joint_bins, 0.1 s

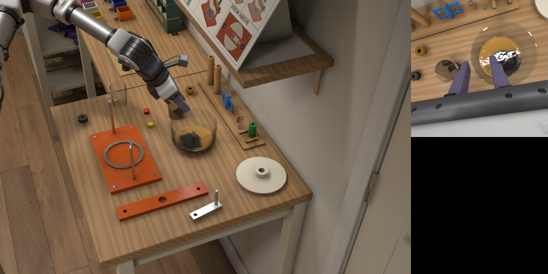R joints -67 107 97 124 109 57 116, 758 35 119, 53 -3 -85, -5 -100 0, 35. Torso joints 665. Base. Camera 347 -1037 1028, 30 68 -67, 92 -40 2

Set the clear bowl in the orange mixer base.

140 128 129 121 116 138 127 69 128 128 128 128
